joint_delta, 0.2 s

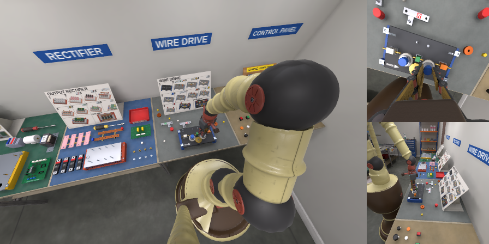R joints 8 -11 39 122 0 29 -27, 369 -48 963, 0 0 -100, 33 -94 0, 24. Torso joints 254. Base. Camera 40 176 1730, 50 -12 -86, -23 -97 0

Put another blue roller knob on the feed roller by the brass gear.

R502502502500500496498491 B500500500
